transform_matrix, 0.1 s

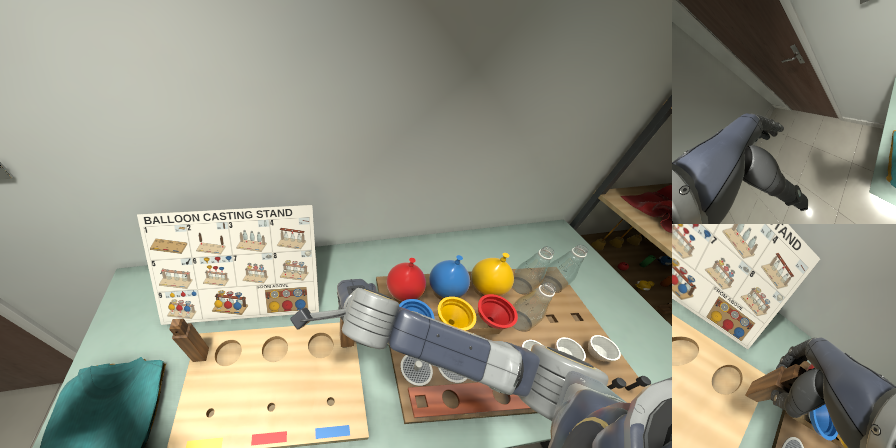R 423 -77 954, 0 -1 -100, 100 -4 0, 26, tips 15 26 124, 24 66 125, 6 67 125, -10 43 56, -22 42 51. L 162 684 1244, 0 -1 -100, -60 -80 0, 96, tips 15 12 123, 21 -106 124, 4 -106 125, -13 -107 122, -28 -104 102. Base. Camera 114 -9 1547, 71 -10 -70, -13 -99 0
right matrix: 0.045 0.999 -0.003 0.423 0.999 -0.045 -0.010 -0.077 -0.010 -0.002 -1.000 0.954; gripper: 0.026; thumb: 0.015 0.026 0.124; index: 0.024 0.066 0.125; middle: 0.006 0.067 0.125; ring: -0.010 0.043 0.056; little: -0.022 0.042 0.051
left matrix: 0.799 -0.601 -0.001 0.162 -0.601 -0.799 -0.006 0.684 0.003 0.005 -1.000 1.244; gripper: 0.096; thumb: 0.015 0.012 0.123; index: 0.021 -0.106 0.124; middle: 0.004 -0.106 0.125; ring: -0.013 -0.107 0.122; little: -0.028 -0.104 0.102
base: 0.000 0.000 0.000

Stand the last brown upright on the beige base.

right matrix: 0.045 0.999 -0.002 0.423 0.999 -0.045 -0.009 -0.077 -0.009 -0.001 -1.000 0.948; gripper: 0.011; thumb: 0.019 0.058 0.112; index: 0.022 0.050 0.119; middle: 0.006 0.051 0.118; little: -0.021 0.042 0.051
left matrix: 0.799 -0.601 -0.001 0.161 -0.601 -0.799 -0.005 0.683 0.002 0.005 -1.000 1.245
